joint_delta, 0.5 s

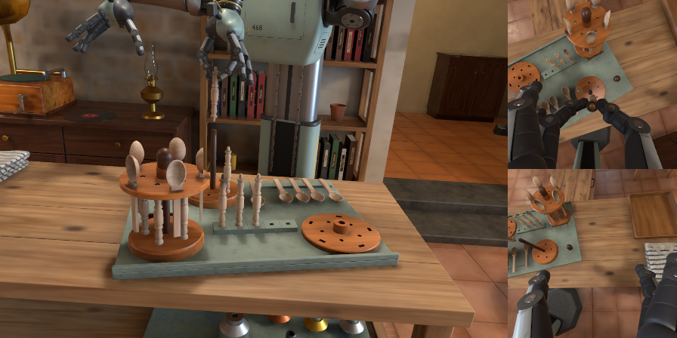R joints 102 79 -80 128 -73 0 -152, 522 -302 355, 52 25 -81, 42 -91 -1, 126, tips 0 -76 145, 23 103 129, 0 74 147, -23 103 129. L joints 128 11 -112 112 -68 6 -81, 530 15 325, 40 2 -92, 1 -100 -2, 10, tips 0 15 145, 23 -80 144, 0 -13 146, -23 -80 145. Torso joints 826. Base. Camera 1376 484 451, -86 -36 -35, -41 91 6

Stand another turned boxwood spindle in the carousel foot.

R501500501501499501501500t500500500i500500500r500500500 L388437453489530378560490t500492497i500503501m500513495r500501501
